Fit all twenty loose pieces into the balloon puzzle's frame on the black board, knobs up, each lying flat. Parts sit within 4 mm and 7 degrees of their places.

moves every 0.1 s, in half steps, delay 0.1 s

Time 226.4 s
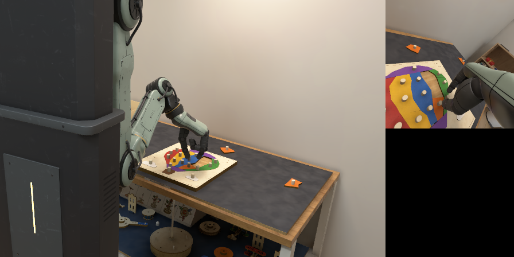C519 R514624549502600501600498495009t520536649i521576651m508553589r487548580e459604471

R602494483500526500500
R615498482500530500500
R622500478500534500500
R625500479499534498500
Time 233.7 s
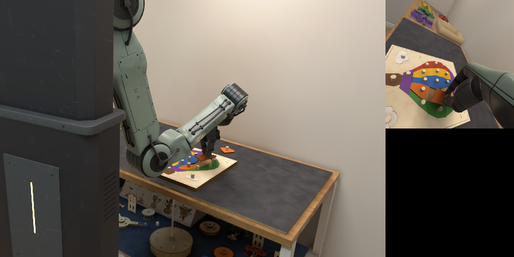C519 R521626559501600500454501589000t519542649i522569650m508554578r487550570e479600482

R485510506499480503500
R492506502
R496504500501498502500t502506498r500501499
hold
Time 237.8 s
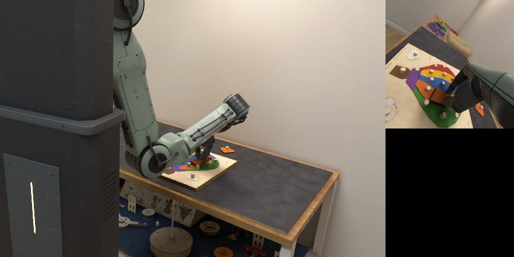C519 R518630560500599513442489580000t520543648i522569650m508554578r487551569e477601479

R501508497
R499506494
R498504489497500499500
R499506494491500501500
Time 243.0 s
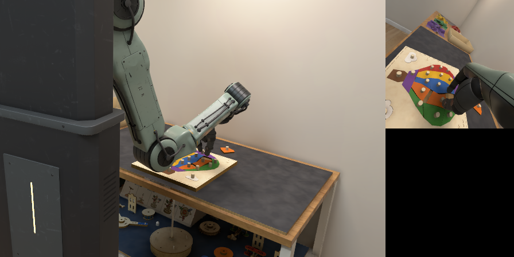C519 R520625562501600501442500581008t519537649i521575650m508552589r487549580e482599485

R496526498506500490500
R499528498506500490500
R500524500
R501516502
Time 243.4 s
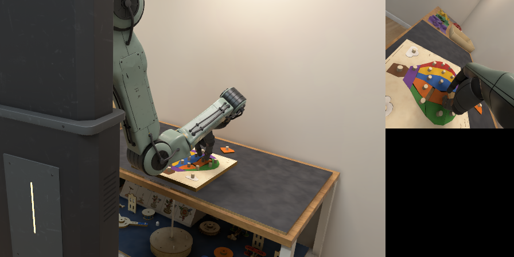C519 R520631562507600505442501581008t519537649i521575650m508552589r487549580e478601482

R500508500
hold
Rt500503500i500498500
R500500500t500506500i501495500
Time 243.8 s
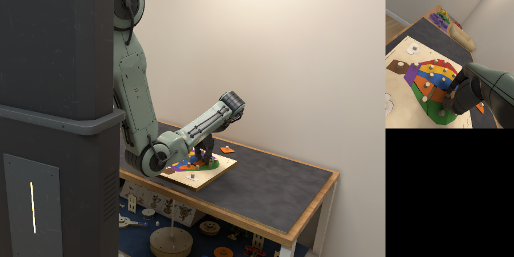C519 R520632562507600505442501581008t519537649i521575650m508552589r487549580e478601482

hold
Rt500502499i500498499
Rt500506498i500494498m500500498r500500497
Rt501507498i501494498m500500496r500500496
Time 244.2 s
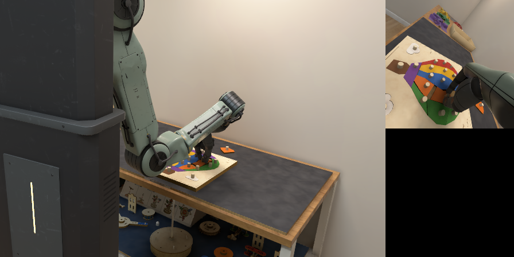C519 R520633562507600505442501581001t520542649i521571650m508552589r487549580e478601482

hold
R500494500m500500496r500500496
R500488500t500505499m500500496
R500480500m500500496r500500497
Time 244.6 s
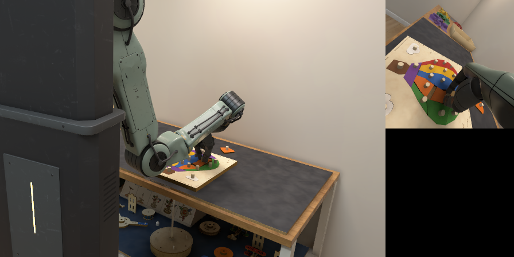C519 R520632562507600505442500581000t520543648i522570650m508552585r487549575e478601482

R500476500m500500496r500501497
R500478500
R500486500m500500497r500501497
R500494500
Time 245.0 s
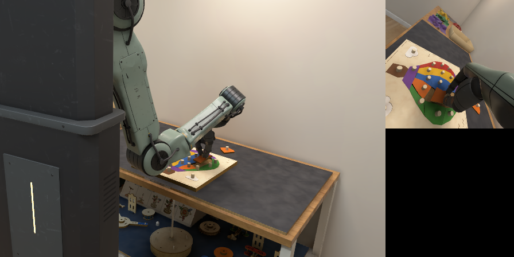C519 R520627562508600505442500581000t519543649i522570650m508553580r487550571e479600483

hold
hold
R495510496502508508500t501505498i500495499m500501499r500501499
R492518491505512516500
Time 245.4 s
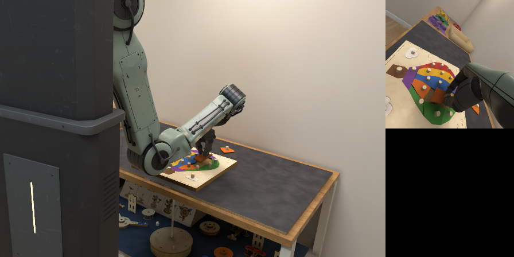C519 R520627562507600505443500582000t519543648i522570650m508553579r487550570e478600482

R494516490510508513500
R498510492512502504500
R498508497509500499500
R501510497
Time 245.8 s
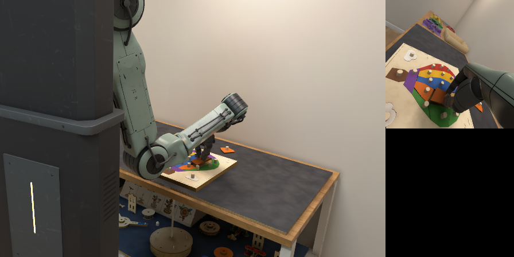C519 R519630560500599511447490584000t519543648i521570650m508553578r487551569e476602478

R500508493
R501504490498500501500
R501504495491500501500
R499508503483500499500
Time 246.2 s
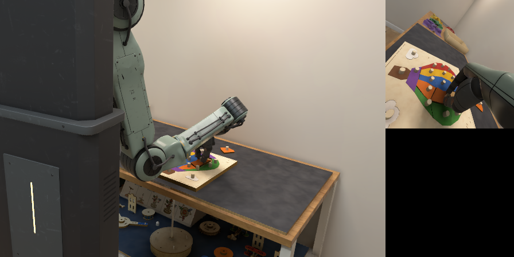C519 R519632559500599511447491584000t519543648i521570650m508553578r487551569e476602478

R500510507481500500500
R501510506484500500500
R500510504490500499500
R500508504
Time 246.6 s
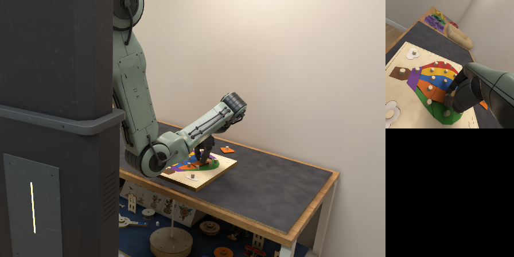C519 R519633560500600499447501585000t520544648i521571650m508553578r487551569e478600482

R499508503
R498508501501500502500
Rt499503500i501493498
hold
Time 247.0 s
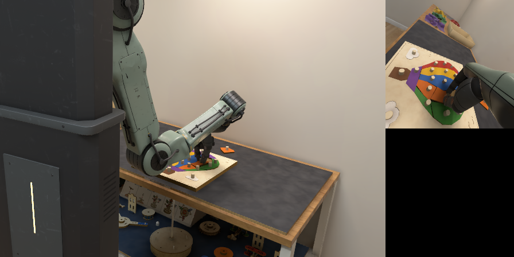C519 R519633560501600498447502585000t520544648i521571650m508553578r487551569e479600483

hold
hold
hold
hold
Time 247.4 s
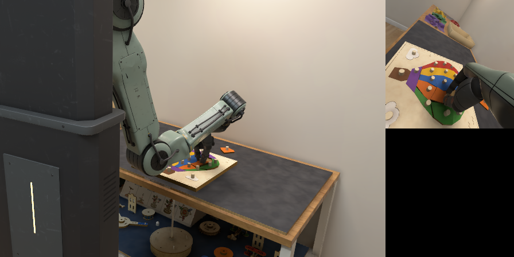C519 R519633560501600498447502585000t520544648i521571650m508553578r487551569e479600483

R500500500
R500492500
R501490502
R500490500t500506498
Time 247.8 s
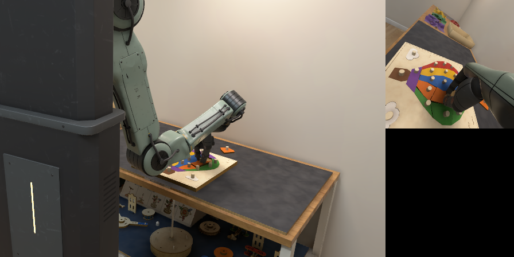C519 R519632560500600498447502585000t519543649i521570650m508553578r487551569e479600483

hold
hold
hold
hold
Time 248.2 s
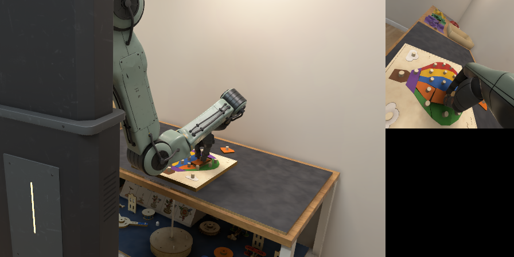C519 R519631560500600498447502585000t519543648i521570650m508553578r487551569e479600483

hold
R498498501509502499500
R499496503517504501500
R499496498517502501500
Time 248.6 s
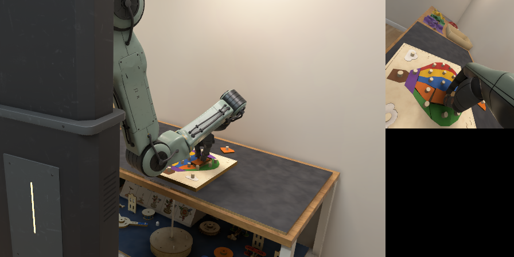C519 R518630561500600504448496586000t519543648i521570650m508553578r487551569e477601481

R500498496514500501500
R498504497509500499500
R498508497
R500508493
